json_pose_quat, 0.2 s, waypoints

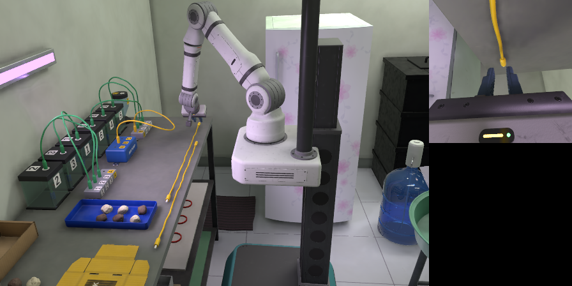R 404 -384 848, 0 -70 -71, 100 0 0, 21. Base. Camera 7 1367 1518, 17 -90 -41, -99 -16 -5
{"arm": {"position": [0.404, -0.384, 0.848], "rotation": [0.269, 0.652, 0.655, -0.269], "gripper": 0.021}, "base": [0.000, 0.000, 0.000]}

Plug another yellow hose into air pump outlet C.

{"arm": {"position": [0.407, -0.391, 0.841], "rotation": [0.275, 0.646, 0.660, -0.268]}}
